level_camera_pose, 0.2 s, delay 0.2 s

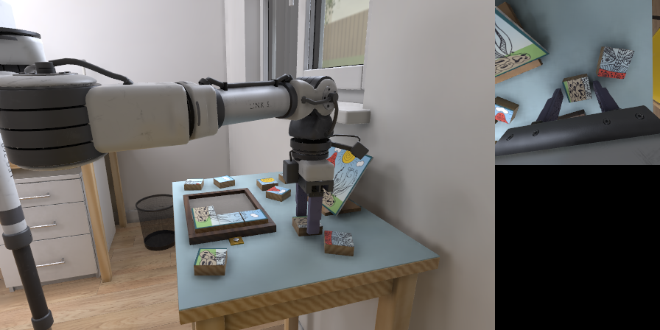R 108 249 492, 0 100 0, 12 0 -99, 58. Base. Camera 1013, 0 28 96, 100 2 0
R527562373500600500512500401058 B500500500

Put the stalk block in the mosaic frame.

R527562373500600500512500401036
